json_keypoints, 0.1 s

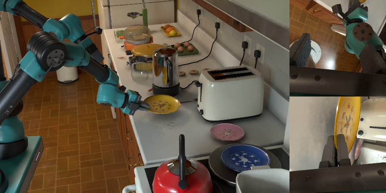R 648 197 54, 84 29 -47, 45 15 88, 5. L 442 274 254, 54 -14 -83, 39 -83 39, 94. Camera 660 -1279 819, -1 90 -44, 100 -1 -5
{"right": {"points": [547.3, 162.3, 110.5, 642.1, 194.9, 43.3, 653.0, 198.5, 65.1]}, "left": {"points": [376.8, 290.7, 353.7, 464.1, 226.7, 276.5, 419.7, 321.8, 231.8]}}

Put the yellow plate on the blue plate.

{"right": {"points": [551.0, 154.6, 112.6, 647.8, 185.8, 48.2, 656.6, 188.7, 66.0]}}
